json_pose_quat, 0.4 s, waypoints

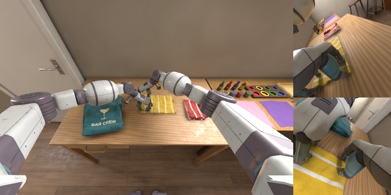R 754 21 821, 0 0 -100, 5 100 0, 33, tips 21 31 153, 30 85 154, 6 85 154. L 616 19 822, 0 0 -100, -1 100 0, 33, tips 22 -31 153, 30 -84 155, 6 -84 154. Base. Head 0 49. Camera 104 0 1546, 66 0 -75, 0 -100 0
{"right": {"position": [0.754, 0.021, 0.821], "rotation": [0.001, -0.024, -1.000, 0.002], "gripper": 0.033, "thumb": [0.021, 0.031, 0.153], "index": [0.030, 0.085, 0.154], "middle": [0.006, 0.085, 0.154]}, "left": {"position": [0.616, 0.019, 0.822], "rotation": [0.000, 0.006, -1.000, -0.001], "gripper": 0.033, "thumb": [0.022, -0.031, 0.153], "index": [0.030, -0.084, 0.155], "middle": [0.006, -0.084, 0.154]}, "base": [0.000, 0.000, 0.000], "head": [0.001, 0.848]}

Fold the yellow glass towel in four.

{"right": {"position": [0.754, 0.021, 0.818], "rotation": [0.002, -0.024, -1.000, 0.002], "gripper": 0.028, "thumb": [0.021, 0.035, 0.153], "index": [0.030, 0.081, 0.154], "middle": [0.006, 0.081, 0.154]}, "left": {"position": [0.616, 0.020, 0.818], "rotation": [0.001, 0.009, -1.000, -0.001], "gripper": 0.025, "thumb": [0.022, -0.037, 0.153], "index": [0.030, -0.079, 0.154], "middle": [0.006, -0.079, 0.154]}}
